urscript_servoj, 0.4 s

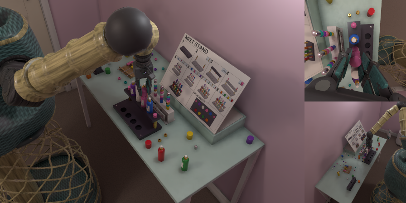R joints 146 41 22 132 -71 -50 -11, 540 -255 983, 0 -1 -100, -94 33 0, 27. Torso joints 656. Base. Camera 25 -1104 1901, 39 59 -71, 83 -55 0
servoj([2.5526, 0.7232, 0.3827, 2.3116, -1.2383, -0.8707, -0.1984])
rq_move(193)
set_torso([0.656])
set_base([0.000, 0.000, 0.0000])

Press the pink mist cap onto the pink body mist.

servoj([2.5350, 0.7146, 0.3758, 2.3120, -1.2579, -0.8511, -0.1847])
rq_move(255)
